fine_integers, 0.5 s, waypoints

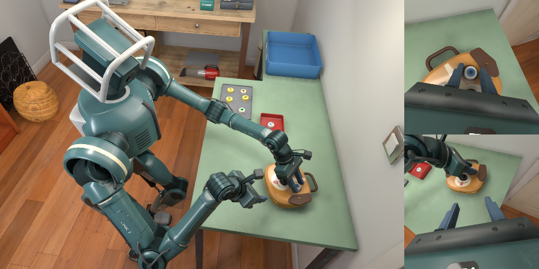R 525 -114 993, 53 47 -70, 66 -75 -1, 60. L 685 5 887, 55 -29 -78, -47 -88 0, 37. Base. Camera 444 -597 1780, -14 65 -75, 98 21 0
52507,-11386,99308,-24979,-9353,-10437,5958,68463,517,88712,27408,-6793,9508,3729,0,0,0

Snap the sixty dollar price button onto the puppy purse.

52601,-11346,99259,-24980,-9352,-10438,5958,65579,5388,91683,27507,-6570,9457,4029,-16,11,-1
